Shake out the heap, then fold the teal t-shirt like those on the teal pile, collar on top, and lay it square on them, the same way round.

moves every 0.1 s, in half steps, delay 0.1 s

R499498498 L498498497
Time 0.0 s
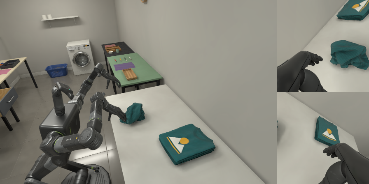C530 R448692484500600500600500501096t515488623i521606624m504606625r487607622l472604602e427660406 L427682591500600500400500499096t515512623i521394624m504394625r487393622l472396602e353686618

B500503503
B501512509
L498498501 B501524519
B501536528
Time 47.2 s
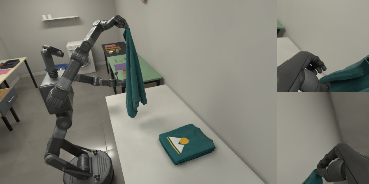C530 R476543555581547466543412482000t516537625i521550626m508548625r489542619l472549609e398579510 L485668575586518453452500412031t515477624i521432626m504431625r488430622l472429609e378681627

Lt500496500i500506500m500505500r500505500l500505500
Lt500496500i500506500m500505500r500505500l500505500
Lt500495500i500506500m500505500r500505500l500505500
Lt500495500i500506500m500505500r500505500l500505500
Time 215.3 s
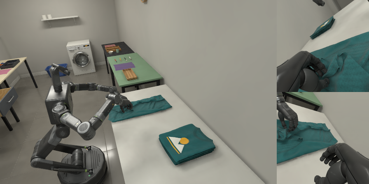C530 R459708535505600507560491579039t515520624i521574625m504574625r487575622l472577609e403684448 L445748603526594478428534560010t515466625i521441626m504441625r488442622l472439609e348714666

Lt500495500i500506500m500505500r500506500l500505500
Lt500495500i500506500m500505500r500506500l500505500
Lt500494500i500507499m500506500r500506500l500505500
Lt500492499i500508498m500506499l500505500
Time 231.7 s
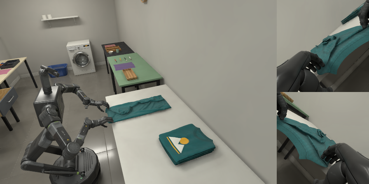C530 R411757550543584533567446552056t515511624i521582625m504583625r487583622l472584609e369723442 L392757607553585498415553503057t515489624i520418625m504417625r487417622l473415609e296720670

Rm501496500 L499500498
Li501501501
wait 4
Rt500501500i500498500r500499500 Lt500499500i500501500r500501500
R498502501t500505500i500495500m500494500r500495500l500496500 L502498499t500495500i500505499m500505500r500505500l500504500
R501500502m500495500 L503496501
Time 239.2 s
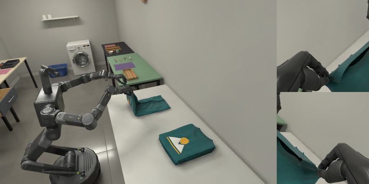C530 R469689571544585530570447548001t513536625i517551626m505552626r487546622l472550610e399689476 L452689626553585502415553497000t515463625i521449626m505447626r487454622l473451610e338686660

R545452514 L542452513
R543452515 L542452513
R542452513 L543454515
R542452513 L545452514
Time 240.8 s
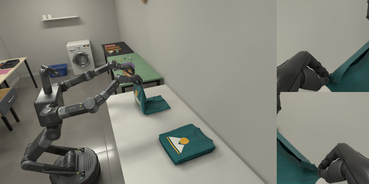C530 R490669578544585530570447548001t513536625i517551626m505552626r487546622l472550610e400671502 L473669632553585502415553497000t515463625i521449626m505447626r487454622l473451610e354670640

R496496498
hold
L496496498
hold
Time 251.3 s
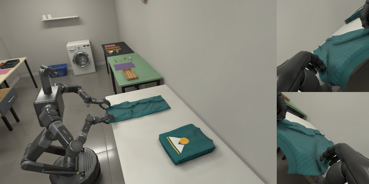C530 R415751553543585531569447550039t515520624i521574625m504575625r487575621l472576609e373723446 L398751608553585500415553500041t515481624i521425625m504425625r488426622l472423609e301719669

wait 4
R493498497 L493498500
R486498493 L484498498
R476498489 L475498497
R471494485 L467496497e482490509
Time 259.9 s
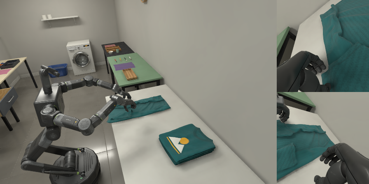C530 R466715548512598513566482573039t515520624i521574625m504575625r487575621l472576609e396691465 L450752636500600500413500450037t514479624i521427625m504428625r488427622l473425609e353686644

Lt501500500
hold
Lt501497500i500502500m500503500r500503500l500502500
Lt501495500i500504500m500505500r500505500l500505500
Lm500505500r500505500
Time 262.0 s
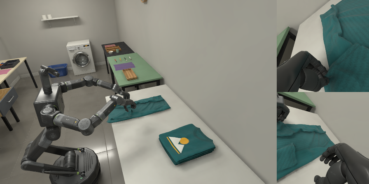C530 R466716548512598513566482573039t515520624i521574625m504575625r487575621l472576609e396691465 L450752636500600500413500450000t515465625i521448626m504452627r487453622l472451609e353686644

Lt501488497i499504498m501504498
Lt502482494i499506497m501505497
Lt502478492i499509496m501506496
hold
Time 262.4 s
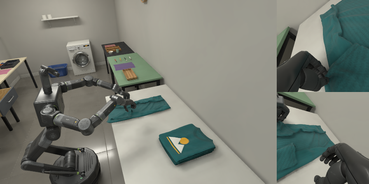C530 R466716548512598513566482573039t515520624i521574625m504575625r487575621l472576609e396691465 L450752636500600500413500450000t515462625i521448626m504453626r488453622l472451609e353686644

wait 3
L498496501
L499490498
L501482497
L500476496
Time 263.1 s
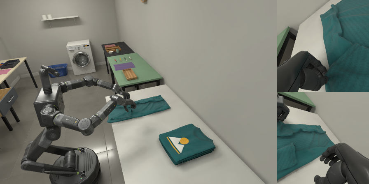C530 R466716548512598513566483573039t515520624i521574625m504575625r487575621l472576609e396691465 L450752636500600500413500450000t514460624i522447626m505455624r488453622l472451609e353686644

L498476497
L498480497
hold
hold
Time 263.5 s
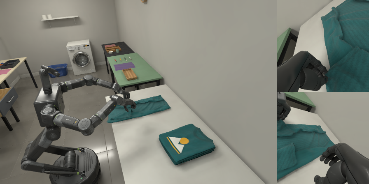C530 R466715548512598513566482573039t515520624i521574625m504575625r487575621l472576609e396691465 L450748635500600500413500450000t514459624i522447626m505455624r488453622l472451609e353684644

hold
L498494494500504500500
L500490488500508500500
L503486479500514500500
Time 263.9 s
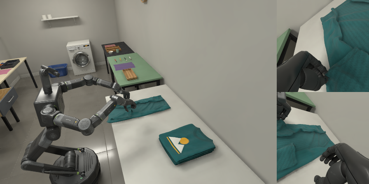C530 R466716548512598513566483573039t515520624i521574625m504575625r487575621l472576609e396691465 L450747634500600500412500452000t514459624i522447626m505455624r488453622l472451609e353684644

L503488472500518500500e506492491
L504492466500520500500
L504498466500520500500
L506506468500518500500
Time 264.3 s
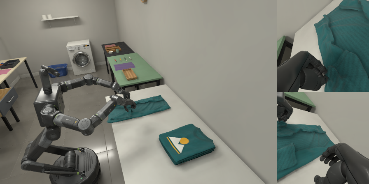C530 R466715548512598513566483573039t515520624i521574625m504575625r487575621l472576609e396691465 L452746629500600500407500463000t514459624i522447626m505455624r488453622l472451609e354682643

L507508470500516500500
L505508475499514498500
L501506483499510498500
L497504492
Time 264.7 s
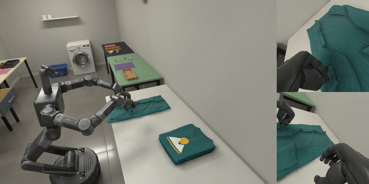C530 R466716548512598513566483573039t515520624i521574625m504575625r487575621l472576609e396691465 L453748623500600500404500473000t515459624i522447626m505455624r488453622l472451609e355684641

L498500497500502500500
hold
hold
hold
L502494496500502500500
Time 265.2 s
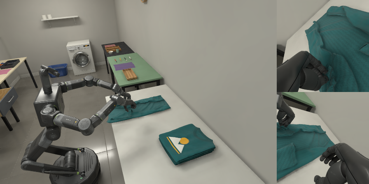C530 R466716548512598513566483573039t515520624i521574625m504575625r487575621l472576609e396691465 L453748622500600500403500474000t515459624i522447626m505455624r488453622l472451609e355685640

L505490490500506500500
L510488482500512500500
L513488475500516500500
L514496470500516500500
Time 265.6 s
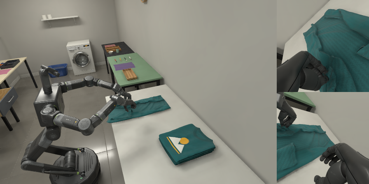C530 R466716548512598513566483573039t515520624i521574625m504575625r487575621l472576609e396691465 L455747620500600500402500480000t515459624i522447626m505455624r488453622l472451609e356685639

L512504466500514500500
L507508474500510500500
L504506483499508498500
L500502493
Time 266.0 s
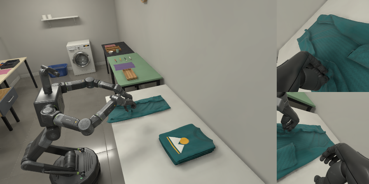C530 R466716548512598513566483573039t515520624i521574625m504575625r487575621l472576609e396691465 L458748614500600500401500488000t515459624i522447626m505455624r488453622l472451609e358686634

hold
hold
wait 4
L495498503
hold
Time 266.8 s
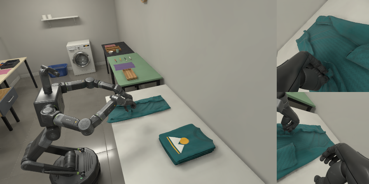C530 R466716548512598513566483573039t515520624i521574625m504575625r487575621l472576609e396691465 L458748613500600500401500490000t515459624i522447626m505455624r488453622l472451609e358687634

hold
L497496499
hold
Lt502487495i498509496m500500499r500498500l500498500
L499496498t501499498i499499499m499491501r499490501l499492501
L501496497t500512500i499488499m499481502r500485500l499481501
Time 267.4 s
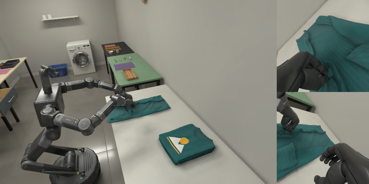C530 R466716548512598513566483573039t515520624i521574625m504575625r487575621l472576609e396691465 L458748613500600500401500490000t514459624i521446626m505454624r487452622l472450609e358687634

Lt501517501i500484500m500480502r500483500l500480500
Lt501518501i500485499m500486500l501485499
Lt500509501i500493500m500491500r500491500
Lm500496500
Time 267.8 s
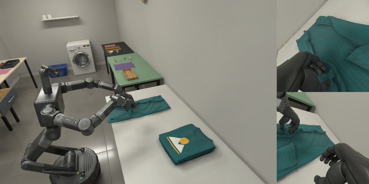C530 R466716548512598513566483573039t515520624i521574625m504575625r487575621l472576609e396691465 L458748613500600500401500490028t515475624i521431625m504434625r487434622l472429610e359687634

hold
Lt500499500i500501500
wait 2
R498502511498504501500t500498500i500502500m500502500r500502500l500502500 L497488502t500505500i500495500m500494500r500495500l501495500
R499508524497510502500 L497478502t500507500i500493500m500492500r500493500l501493500
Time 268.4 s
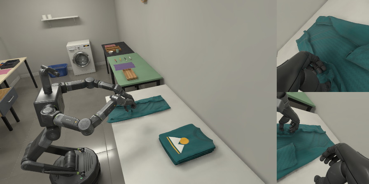C530 R466716548512598513566483573039t515520624i521574625m504575625r487575621l472577609e396691465 L458748613500600500401500490030t515476624i521431625m504431625r487430622l472428609e359687634

R499516539493516504500i500502500 L497466502
R500522548493520507500e516492551 L495460503m500497500e500474504
R500526555493520507500e517492560 L491454508
R499526553493520507500 L485456514
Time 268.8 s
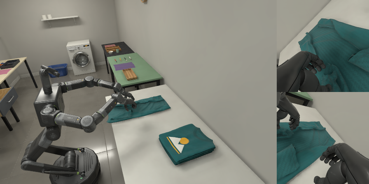C530 R466720556509599508575488566043t515518624i521576625m504576625r487577621l472578609e398690472 L458741613500600500401500490043t515482624i521424625m504424625r487423622l473421609e358684635

R497526552494518509500 L478456521
R500526548494518509500 L473458529
R500524540494516506500 L469464537
R499522536494514506500 L467470538
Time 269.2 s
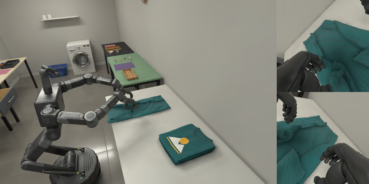C530 R466726566503600503583496556043t515518624i521576625m504576625r487577621l472578609e400689484 L454733618501600500401500490044t515482624i521424625m504424625r487423622l473421609e355679641

R498516527496510505500 L471478533
R499510520498508504500 L477484524
R498504508 L486488511
hold
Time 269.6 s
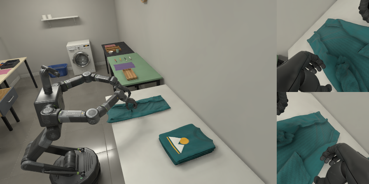C530 R466729571500600500587500550043t515518624i521576625m504576625r487577621l472578609e400690493 L449730624500600500401500490044t515482624i521424625m504424625r487423622l473421609e350676648

hold
R499498498
hold
hold
hold
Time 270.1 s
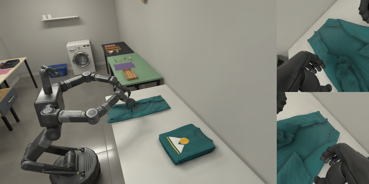C530 R467729571500600500587500550043t515518624i521576625m504576625r487577621l472578609e400690493 L449729624500600500401500490044t515482624i521424625m504424625r487423622l473421609e349676649

R496496500 L499498498
hold
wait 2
B502500500
B507500500
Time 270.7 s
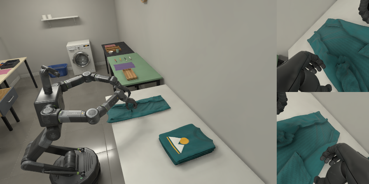C530 R466729571500600500587500550043t515518624i521576625m504576625r487577621l472578609e400690493 L449729624500600500401500490044t515482624i521424625m504424625r487423622l473421609e350676648

B515500500
B523500500
B530500500
B538500500
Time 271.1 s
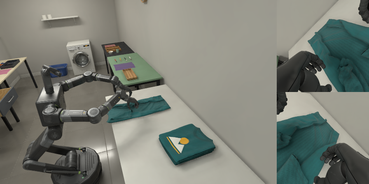C530 R471729572500600500587500550043t515518624i521576625m504576625r487577621l472578609e406690496 L454729626500600500401500490044t515482624i521424625m504424625r487423622l473421609e355676650

B544500501
B549500501
B552500501
B555500500
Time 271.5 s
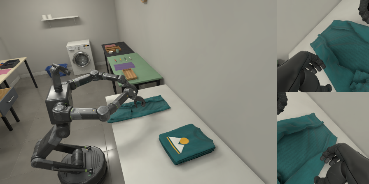C530 R489729578500600500587500550043t515518624i521576625m504576625r487577621l472578609e423690501 L471729632500600500401500489044t515482624i521424625m504424625r487423622l473421609e372676655

B558500500
B559501500
B558501501
B557500501
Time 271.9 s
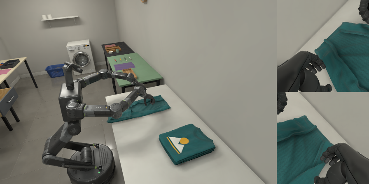C530 R512729586500600500587500550043t515518624i521576625m504576625r487577621l472578609e446690509 L494729639500600500401500489044t515482624i521424625m504424625r487423622l473421609e395676663

B555500501
B552500500
B548500500
B542500500
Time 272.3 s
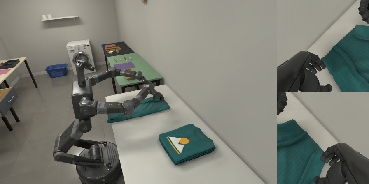C530 R534729594500600500587500550043t515518624i521576625m504576625r487577621l472578609e468690516 L516729647500600500401500489044t515482624i521424625m504424625r487423622l473421609e417676671

B536500500
B529500500
B522500501
B514500500
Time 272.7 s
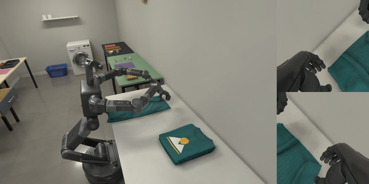C530 R549729599500600500586500550043t515518624i521576625m504576625r487577621l472578609e484690521 L532729652500600500401500489044t515482624i521424625m504424625r487423622l473421609e432676676

hold
hold
hold
hold
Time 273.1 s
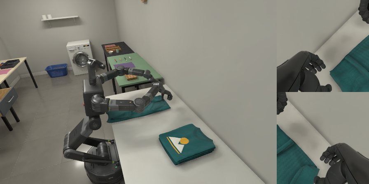C530 R552729600500600500586500550043t515518624i521576625m504576625r487577621l472578609e487690522 L535729653500600500401500489044t515482624i521424625m504424625r487423622l473421609e435676677

hold
hold
hold
hold
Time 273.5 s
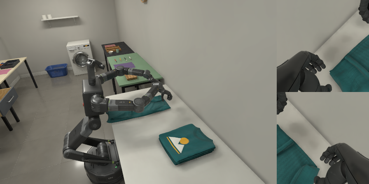C530 R552729600500600500587500550043t515518624i521576625m504576625r487577621l472578609e487690522 L535729653500600500401500489044t515482624i521424625m504424625r487423622l473421609e435676677

hold
hold
hold
R506508501t500501500i500498500m500498500r500498500l500499500 L508508497t500498500i500502500m500502500r500502500l500501500
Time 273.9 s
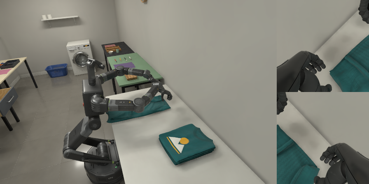C530 R552729600500600500587500550043t515518624i521576625m504576625r487577621l472578609e487690522 L535729653500600500401500489044t515482624i521424625m504424625r487423622l473421609e435676677

R513520501498500501500t500505500m500499500 L517520494499500503500t500495500l500502500
R523538502498500504500t500501500m500498500 L531536489500500504500t500499500l500501500
R530548502498500504500t500506499i500498500 L540546488500500504500l500501500
R530556502498500504500t500499500i499500500 L540556488500500507500
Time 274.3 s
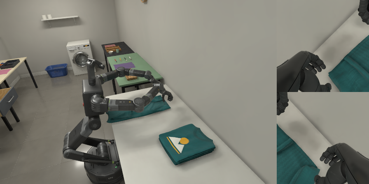C530 R555733600499600499586501550039t515521624i521574625m504575625r487575621l472578609e487691525 L538733652499600499401499489039t515479624i521426625m504425625r487425622l473422609e439679672

R524554504496500505500i500501500 L532556491
R514546503i500501500 L517546494499500503500
R504538502 L506538498
R499534498 L500532500
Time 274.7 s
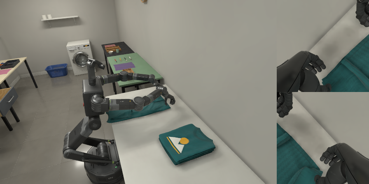C530 R560744601495600497586506550039t515520624i521574625m504574625r487575621l472577609e485694535 L545745650495600499401494489040t515481624i521426625m504425625r487425622l473423609e445686660

R499532498 L500532496502500499500
R499528498 L499528498
R497520499 L499520498
R497508499
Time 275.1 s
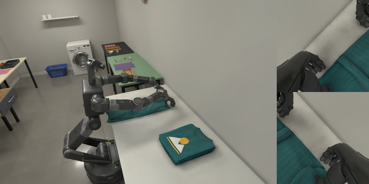C530 R561751601495600497586506550039t515520624i521574625m504574625r487575621l472577609e484698536 L546751650495600499401495489040t515481624i521426625m504425625r487425622l473423609e446690657

hold
hold
hold
Rt500505500i500496500m500495500r500495500l500494500 Lt500495500i500505500m500505500r500506500l500504500
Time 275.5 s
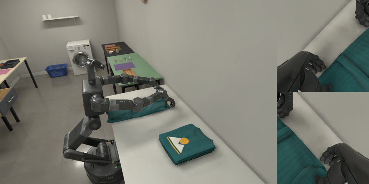C530 R561752601496600497586505550039t515519624i521574625m504574625r487575621l472577609e484698537 L546752650495600500401495489040t515481624i521426625m504426625r487425622l473423609e447691656

hold
Ri500496500m500495500r500495500l500494500 Li500505500m500505500r500506500l500504500
Rt500505500i500496500m500495500r500495500l500495500 Lt501495500i500505500m500505500r500506500l500504500
Rt500505500i500496500m500495500r500495500l500495500 Lt501495500i500505500m500505500r500506500l500504500
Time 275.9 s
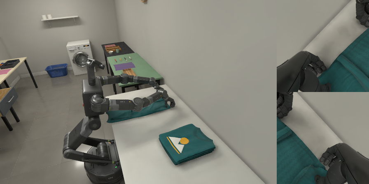C530 R561752601496600497586505550033t515521625i521571625m504569625r487570621l472571609e484698537 L546752650495600500401495489032t514478624i521431625m504431625r487431622l473427609e447691656

Rt500505500i500496500m500495500r500495500l501495500 Li500505500m500505500r500506500l500505500
Rt500506500i500496500m500495500r500495500l501495500 Lt500494500i500505500m500506500r500506499l500505500
Rt500507499i500496500m500495500r500495500l500495500 Lt500494500i500505500m500505500r500506499l500505500
Rt500502499i500495500m500495500r500495500l500496500 Lt500493500i500505500m500506500r500506500l500505500
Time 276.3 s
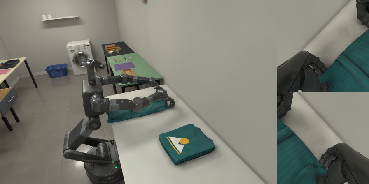C530 R561752601495600497586506550026t515523625i521566625m504563625r487563621l473565609e484698537 L546752650495600500401495489023t515475625i521437625m504437626r487439622l473433609e447691656

Ri500495500m500495500r500495500l500496500 L498502501t501493500i500505500m500506500r500505500l500505500
Ri500495500m500495500r500495500l500495500 Lt501492500i500505500m500506500r500505500l500505500
Ri500495500m500495500r500495500 Lt501496499i500506500m500506500r500506500l500506500
Ri500495500m500495500r500495500l500495500 Li500506500m500506499r500505500l500506500
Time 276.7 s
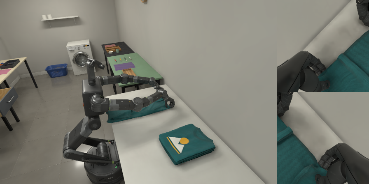C530 R561752601495600497586505550020t515523624i521560625m504557625r487557622l472559609e484698537 L546752650495600500401495489013t515472626i521443626m504444626r487446622l472439609e447691656

R499504498i500494500m500495500r500495500l500495500 Li500506500m500507499r500505500l500506500
Ri500494500m500494500r500495500l500495500 Li500507499m500507499r500505500l500506500
Ri500494499m500494499r500495500l500495500 Lt500496499m500504499l500506500
Rt500502500i500493499m500495499r500495500l501495500 Lt501488498i499506498m500503498l500505500
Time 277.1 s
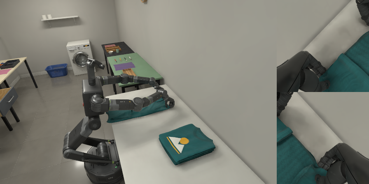C530 R561752601496600497586505550015t515523624i521554626m504551626r487551622l472553609e484698537 L546752650495600500401495489008t515472625i521449626m504449626r487452622l472447610e447691656

Ri500494499 Lt502480495i499508497m501504497
Ri500495499m500498500 Lt503476492i499511495m501505497
Rt501509499i500497499l500499500 Lt503479493m501505498
Rt501517497i499494497m500496498 Lt502479493
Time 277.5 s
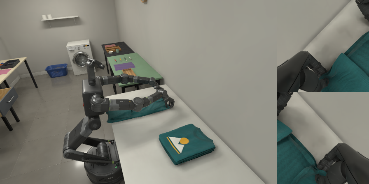C530 R561752601496600497586505550010t515523624i521549625m504547625r487547622l473549609e484698537 L546752650495600500401495489000t515466624i522451625m504451625r487453622l472451610e447691656

Rt502525494i499491496m501494497
Rt502523494i499491496 Lm500506497
Ri499492497 Li497512495
Rt502519494
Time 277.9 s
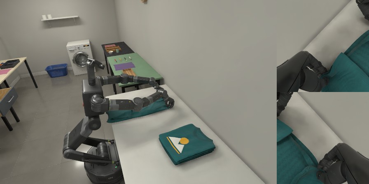C530 R561752601495600497586505550000t515531624i521546624m505546625r487547622l472549609e484698537 L546752650495600500401495489000t515465624i523450625m505451625r487453622l472451610e447691656

Ri498491496
Rt502520494i499491496 Lt502480492
Lm500506497
hold
R496500498 L496498500
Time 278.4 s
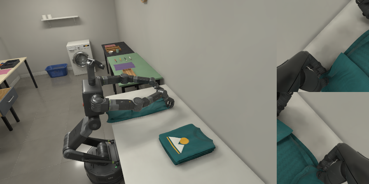C530 R561752601496600497586505550000t515532624i523545624m505547625r487547622l472549609e484698537 L546752650495600499401495489000t515464624i521450625m504451625r487453622l472451610e447691656

R491494497t502520493 L493490500
R485484495 L487480499
R480472491 L478470495
R476464492 L472464494e486470537
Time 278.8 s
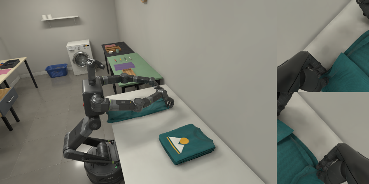C530 R560751601495600497586505550000t514533624i524545624m505547626r487547622l472549609e484698535 L545751650495600500401495489000t515464624i521450626m504452625r487453622l472451610e446690659

R476462492e507484470 L474462493
R478468492 L480466494
R484474494 L484474494
R491484497 L489484498
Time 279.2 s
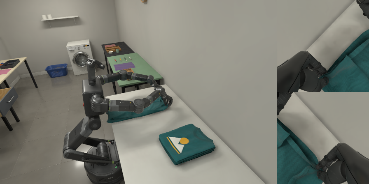C530 R556744599496600497586505550000t514533624i524545624m505547626r487547622l472549609e486696527 L541744649495600500401495489000t515464624i521450626m504452625r487453622l472451610e443684666

R494490499
hold
hold
hold
